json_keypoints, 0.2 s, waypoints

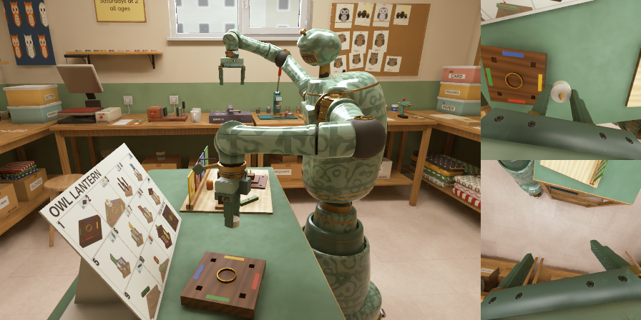R 504 -341 396, 1 2 -100, 82 57 2, 110. L 385 529 106, 1 0 -100, -22 -97 0, 36. Base. Camera 289 1186 481, 11 -94 -31, -99 -11 0
{"right": {"points": [502.9, -342.8, 516.1, 450.9, -378.1, 395.0, 557.3, -303.5, 397.3]}, "left": {"points": [384.5, 529.4, 226.1, 379.1, 502.1, 106.0, 391.7, 556.7, 106.1]}, "base": [0.0, 0.0, 0.000]}

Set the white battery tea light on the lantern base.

{"right": {"points": [503.3, -342.8, 515.9, 451.2, -378.1, 394.9, 557.7, -303.5, 397.0]}, "left": {"points": [384.0, 592.8, 225.6, 379.7, 567.5, 105.4, 389.0, 620.0, 105.8]}, "base": [0.1, 0.0, 0.000]}
